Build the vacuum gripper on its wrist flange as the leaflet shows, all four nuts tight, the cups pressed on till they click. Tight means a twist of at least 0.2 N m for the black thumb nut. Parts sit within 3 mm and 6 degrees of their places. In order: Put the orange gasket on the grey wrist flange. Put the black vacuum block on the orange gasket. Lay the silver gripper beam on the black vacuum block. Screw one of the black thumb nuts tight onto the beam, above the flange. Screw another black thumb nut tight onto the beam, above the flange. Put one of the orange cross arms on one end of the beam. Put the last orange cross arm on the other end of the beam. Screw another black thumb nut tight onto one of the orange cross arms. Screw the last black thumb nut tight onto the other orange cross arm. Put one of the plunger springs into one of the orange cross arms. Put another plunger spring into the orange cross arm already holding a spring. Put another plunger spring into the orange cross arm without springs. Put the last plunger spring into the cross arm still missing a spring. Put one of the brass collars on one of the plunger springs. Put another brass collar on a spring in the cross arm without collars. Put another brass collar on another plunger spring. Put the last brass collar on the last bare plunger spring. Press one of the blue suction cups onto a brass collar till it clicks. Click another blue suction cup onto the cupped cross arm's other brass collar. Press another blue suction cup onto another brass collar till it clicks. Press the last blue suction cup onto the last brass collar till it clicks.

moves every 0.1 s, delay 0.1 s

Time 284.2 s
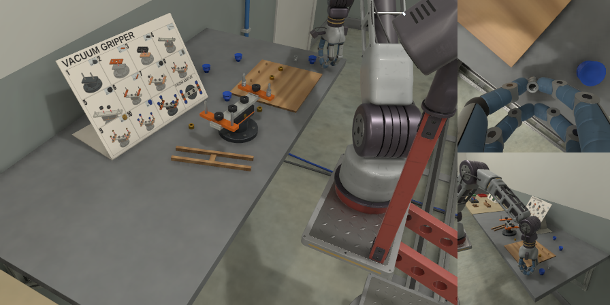C540 R592675592500600500471500596008t519487646i518511646m482506645r482494645e591564511

R500485500
R500492500
R500497500
hold
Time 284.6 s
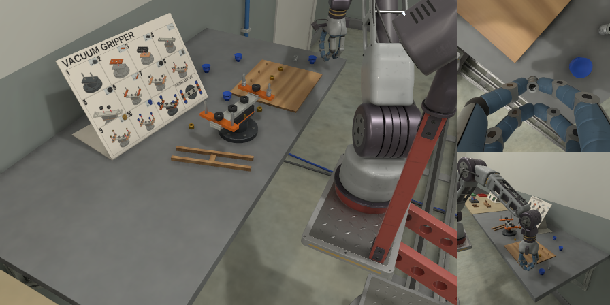C540 R592669592500600500471500596008t519487646i518511646m482506645r482494645e591562509

hold
R494495493
R487489483
R479481472
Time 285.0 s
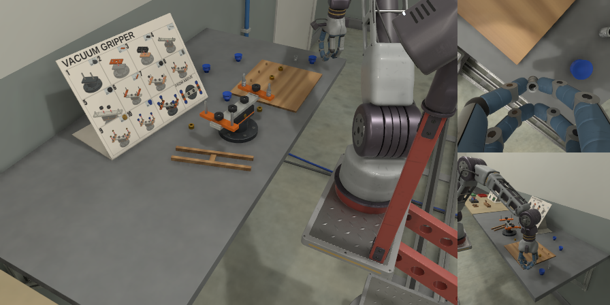C540 R591667590500600500471500596008t519487646i518511646m482506645r482494645e591561508

R473476463
R469472457500500499500
R467472455
R467471455
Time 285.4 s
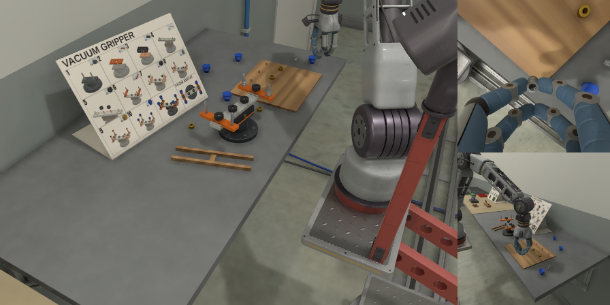C540 R579657574501600501471500596008t519487646i518511646m482506645r482494645e586549494

R467471454
R466471454
R465473454498500500500
R465476453
